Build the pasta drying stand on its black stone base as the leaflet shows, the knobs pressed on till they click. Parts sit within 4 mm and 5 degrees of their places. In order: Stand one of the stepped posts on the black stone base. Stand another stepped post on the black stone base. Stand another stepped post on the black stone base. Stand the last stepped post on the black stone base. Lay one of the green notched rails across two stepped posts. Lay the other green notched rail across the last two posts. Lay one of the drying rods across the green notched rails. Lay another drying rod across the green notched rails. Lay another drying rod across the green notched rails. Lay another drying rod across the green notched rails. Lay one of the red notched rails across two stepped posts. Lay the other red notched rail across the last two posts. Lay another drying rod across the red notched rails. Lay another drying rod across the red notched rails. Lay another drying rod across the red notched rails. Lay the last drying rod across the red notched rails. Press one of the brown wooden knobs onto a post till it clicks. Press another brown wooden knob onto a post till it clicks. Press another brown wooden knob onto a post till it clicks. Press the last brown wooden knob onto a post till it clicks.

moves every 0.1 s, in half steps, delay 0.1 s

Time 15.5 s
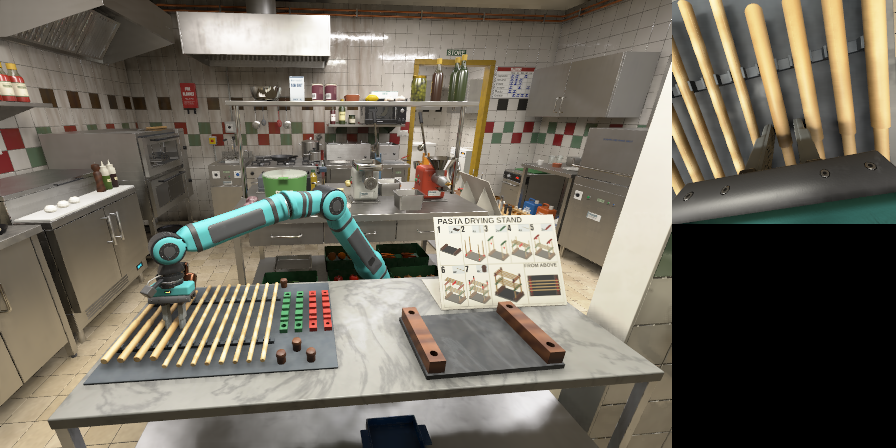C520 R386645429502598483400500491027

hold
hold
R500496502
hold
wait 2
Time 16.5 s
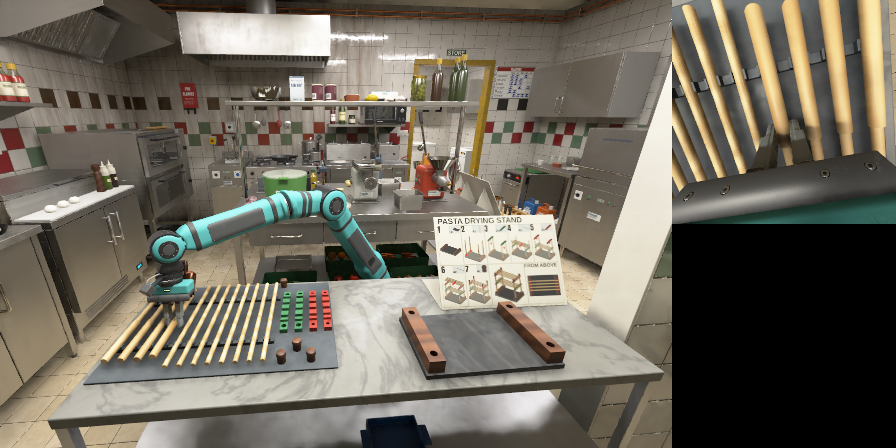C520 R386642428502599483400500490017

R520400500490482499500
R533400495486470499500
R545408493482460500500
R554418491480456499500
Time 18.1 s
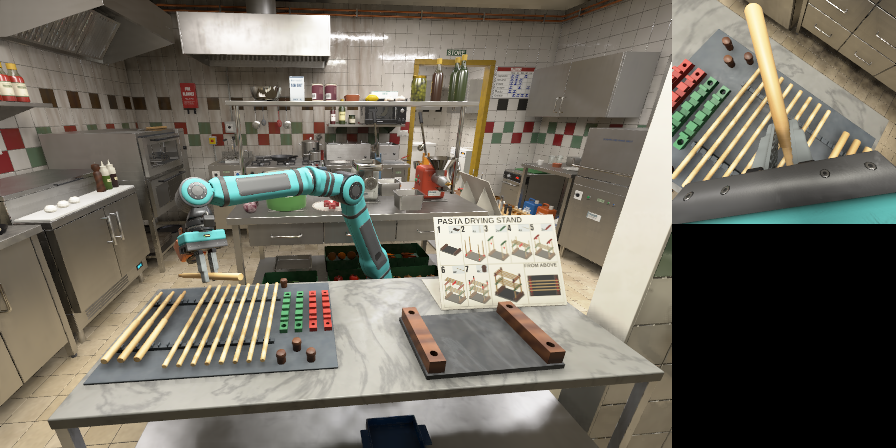C520 R421603423525587457442478422017

R589464494476454507500
R591468491475454506500
R593470491474454507500
R595472492475454507500
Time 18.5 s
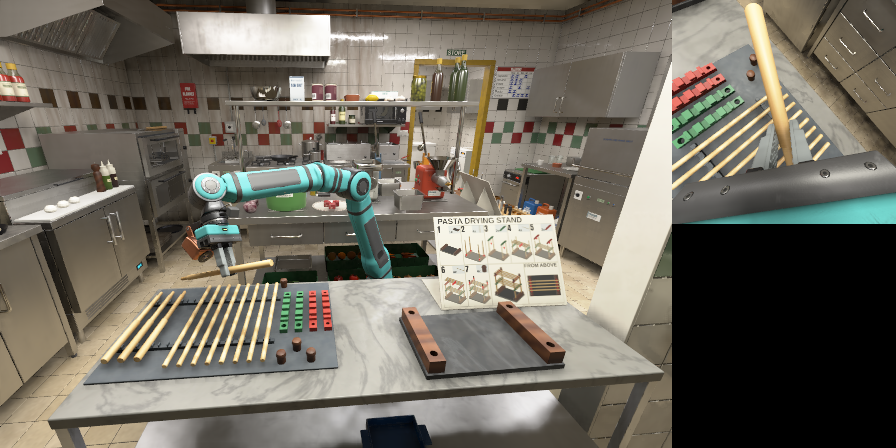C520 R434598421533582454464466413017

R598474492475454507500
R600474492475454508500
R603478491473454507500
R602478492473456507500
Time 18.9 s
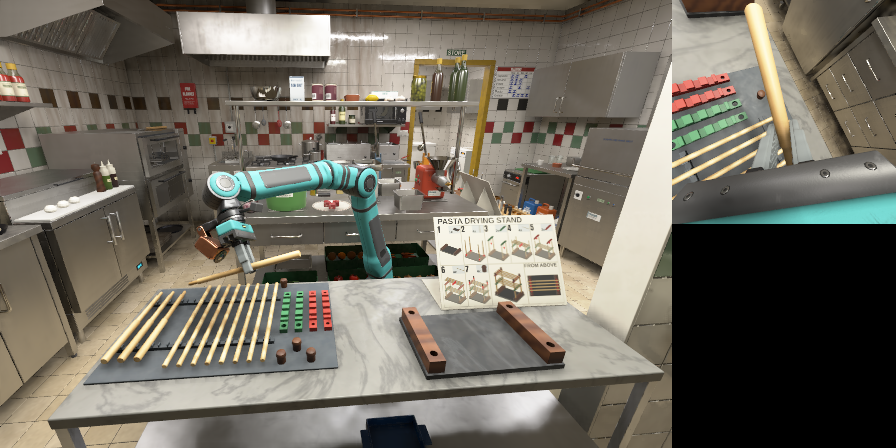C520 R449595419542577452487453413017

R604482492473456507500
R606482493472456507500
R606484492470456508500
R607484491469458505500
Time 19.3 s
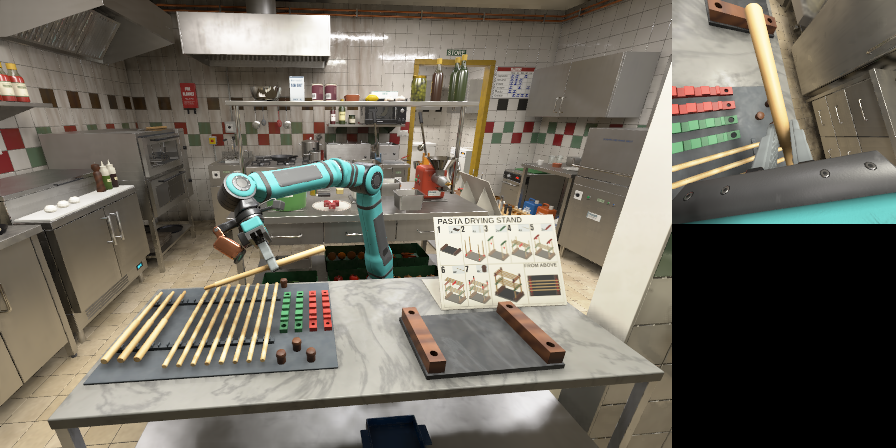C520 R467592417551572452512439422017

R608484493469458505500
R610486493470460505500
R611488492469460507500
R612488492467460507500
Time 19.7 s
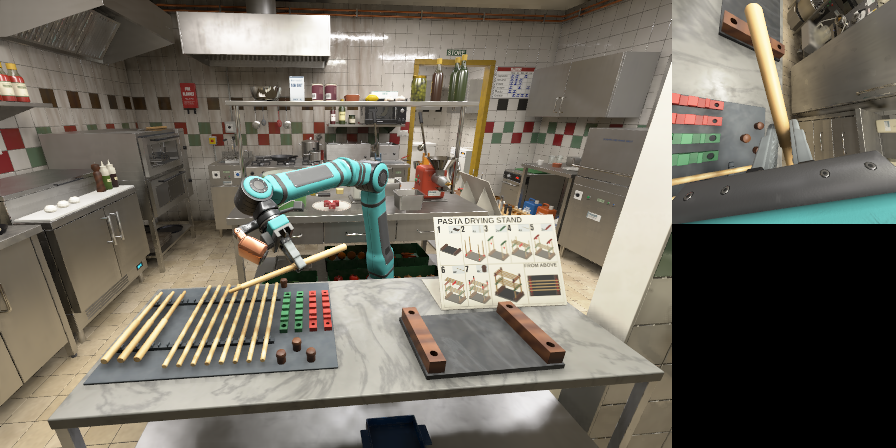C520 R484590416559566454530428437017

R613490492466460506500
R612490492465460505500
R612490492465462504500
R614492492463462505500
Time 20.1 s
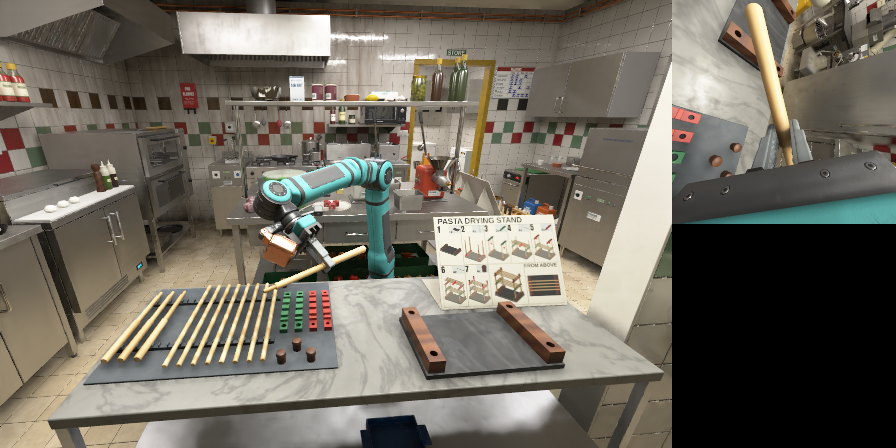C520 R502589414567559456544420459017

R615494492463462504500
R617494493464464505500
R618494493463464503500
R618494492462466503500
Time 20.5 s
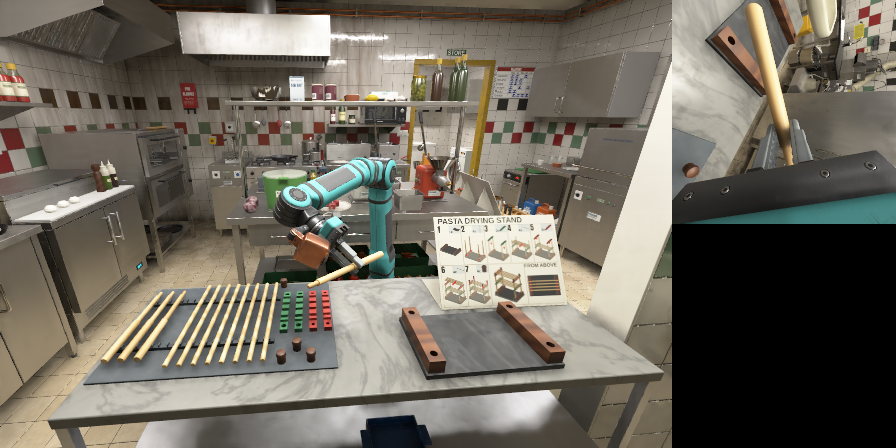C520 R520589412574553459552416485017

R618496491461466503500
R618496492460466502500
R620498493458466503500
R619496492458468502500
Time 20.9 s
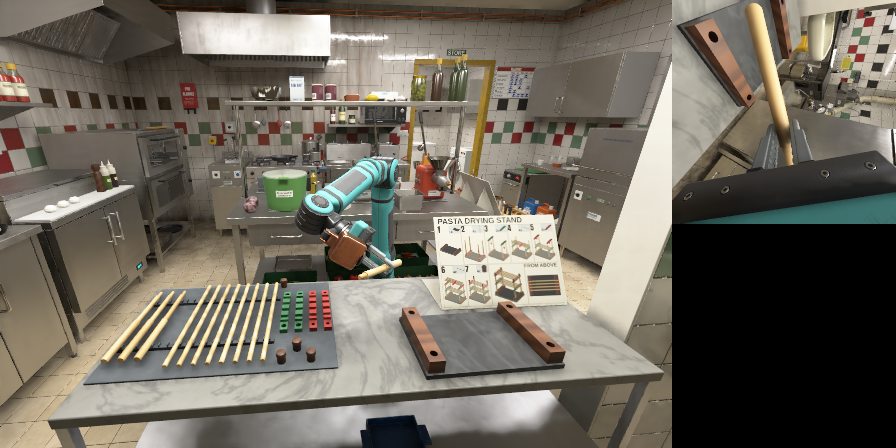C520 R536589410580547462554416509017

R621498492457468500500
R621498492457470501500
R621500492457470500500
R623500492457472500500
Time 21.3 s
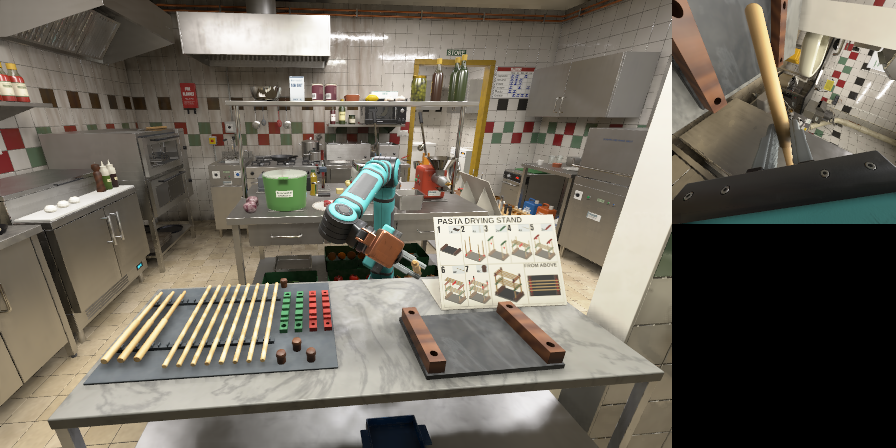C520 R557589408586539467550423540017

R622502493456472500500
R624500492456472499500
R624502492456472499500
R625502493456472498500
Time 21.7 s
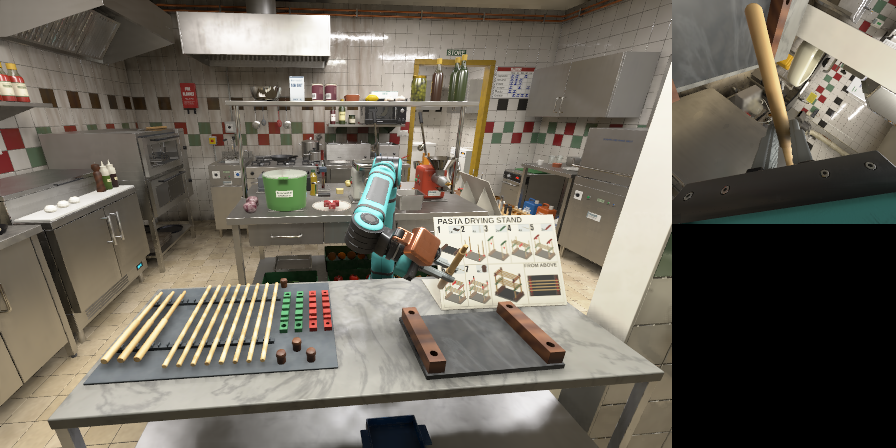C520 R576590407591532472542436564017

R625504494456472498500
R626504495455474498500
R629504494454474498500
R630506494455474497500
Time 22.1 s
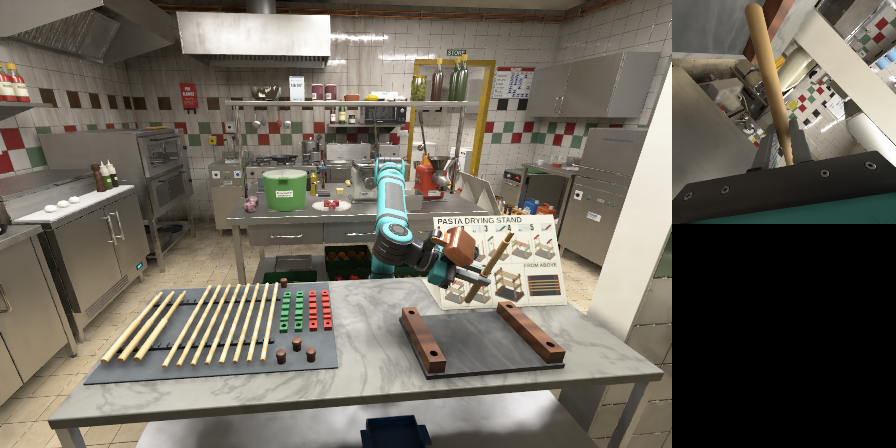C520 R595591405594525479531453583017

R630508494454472498500
R630510494455472498500
R633510495456470498500
R634510496458470497500
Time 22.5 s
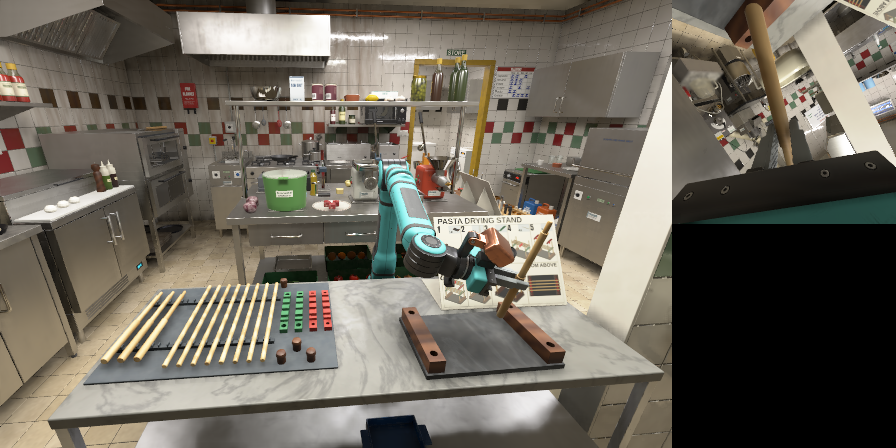C520 R613592404597521486519472594017

R631514497461470497500
R623512497463472495500
R598510499469478495500
R572506500478484495500
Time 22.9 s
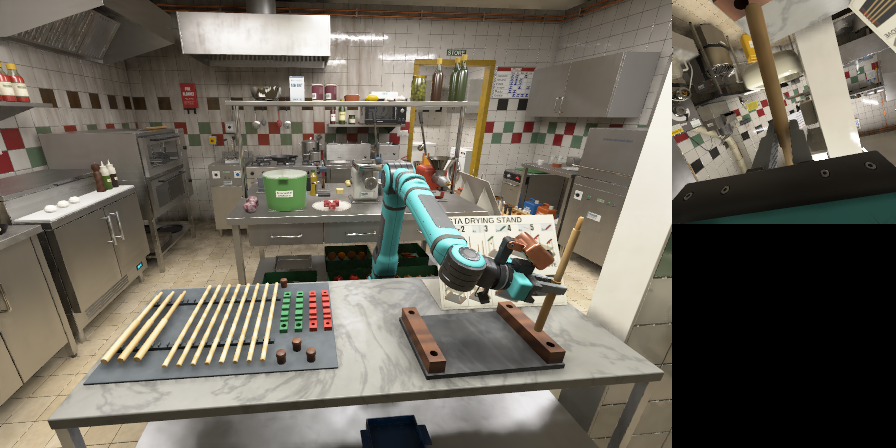C520 R635595403598517499502495600017

R540502501
hold
R506498502498498500500
hold
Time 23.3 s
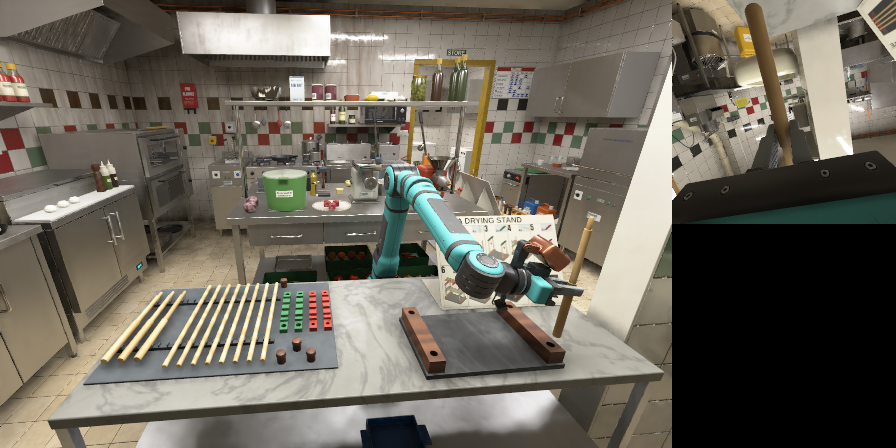C520 R640595403599516502498500600017

hold
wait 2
R494506504
R488514502
R486524502
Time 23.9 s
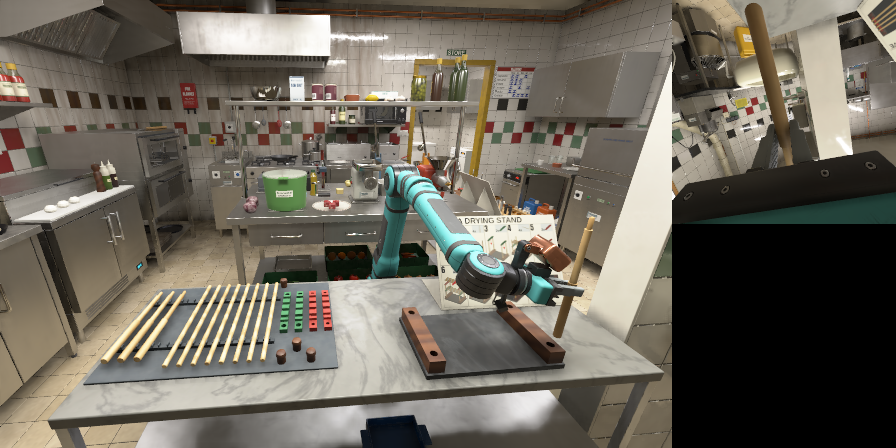C520 R640596403599516502498500600017

R488526502
R494526502
R498522502
R500520502
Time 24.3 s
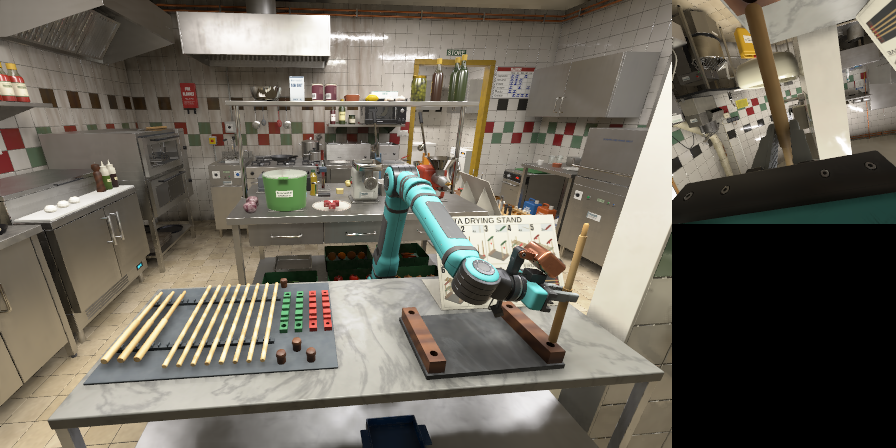C520 R638600403599516502498500600017

R500520502
R500524502
R500530502
R500536502
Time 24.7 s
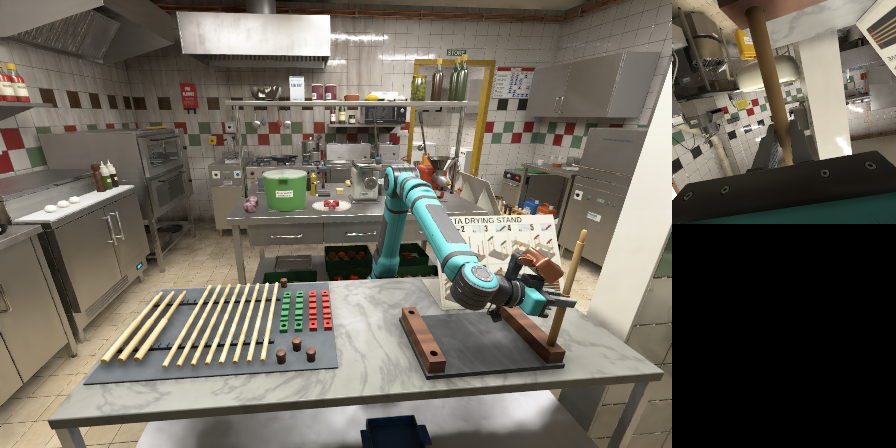C520 R638603403599516502498500600017

R500538504
R500534504
R502526504
hold
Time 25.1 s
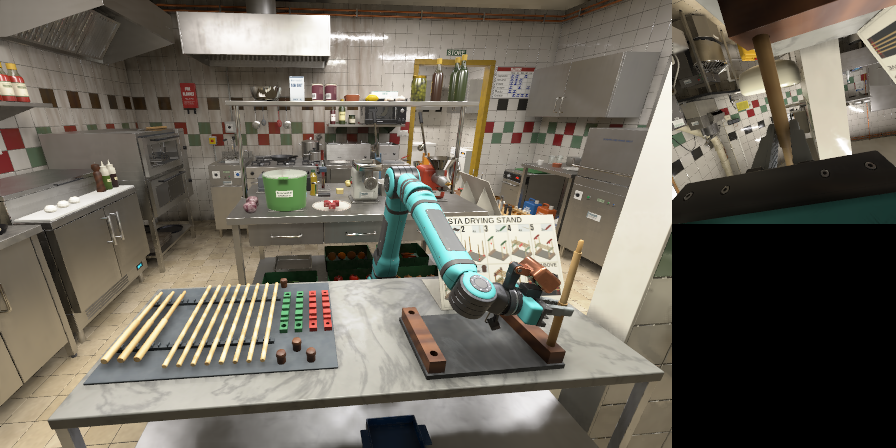C520 R637610403599516502498500600017

hold
hold
hold
R500504502502500500510
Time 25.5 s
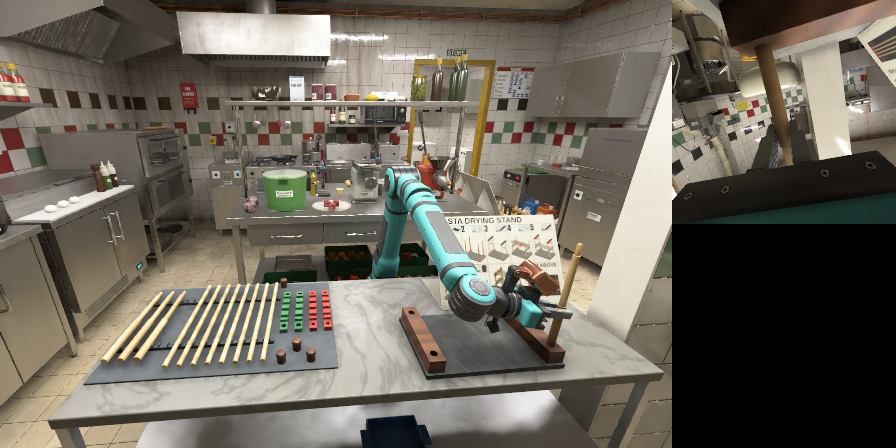C520 R638611403599516502498500600017

hold
hold
hold
hold
